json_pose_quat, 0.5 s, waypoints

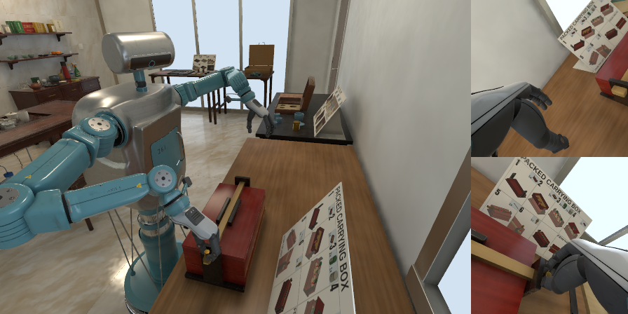R 443 -349 155, 5 0 -100, 96 -29 5, 7, tips 15 35 125, 22 55 126, 5 58 125. L 470 194 275, 0 0 -100, -97 25 0, 68, tips 15 -5 124, 21 -88 125, 4 -88 126. Base. Camera 646 -749 664, -25 85 -47, 96 27 -3
{"right": {"position": [0.443, -0.349, 0.155], "rotation": [0.016, 0.802, 0.597, 0.018], "gripper": 0.007, "thumb": [0.015, 0.035, 0.125], "index": [0.022, 0.055, 0.126], "middle": [0.005, 0.058, 0.125]}, "left": {"position": [0.470, 0.194, 0.275], "rotation": [0.002, 0.611, -0.792, 0.001], "gripper": 0.068, "thumb": [0.015, -0.005, 0.124], "index": [0.021, -0.088, 0.125], "middle": [0.004, -0.088, 0.126]}, "base": [0.000, 0.000, 0.000]}

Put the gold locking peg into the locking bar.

{"right": {"position": [0.443, -0.349, 0.153], "rotation": [0.016, 0.803, 0.596, 0.018], "gripper": 0.013, "thumb": [0.015, 0.032, 0.125], "index": [0.022, 0.058, 0.126], "middle": [0.004, 0.061, 0.125]}, "left": {"gripper": 0.069, "thumb": [0.015, -0.005, 0.125], "middle": [0.004, -0.089, 0.126]}}
